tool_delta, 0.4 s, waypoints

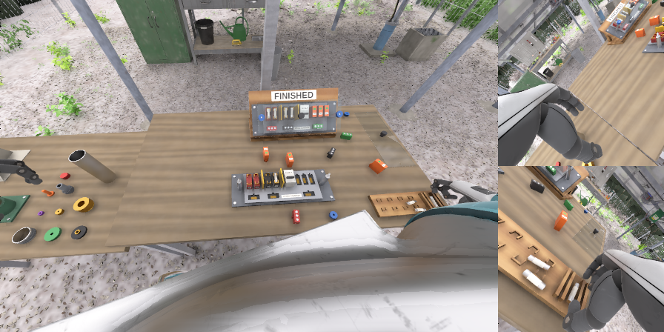R 662 554 216, 0 100 3, -3 -3 100, 29, tips 16 17 107, 16 77 108, 6 44 74. L -487 323 134, 0 100 1, -21 1 -98, 66, tips 15 -6 124, 21 -88 125, 4 -87 125. Base. Head -18 57. Camera 586, 0 84 55, 100 0 0

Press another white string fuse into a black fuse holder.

R498502514499500497499t500500500i500500500m500500500 L500500500500500500501t500500500i500500500m500500500
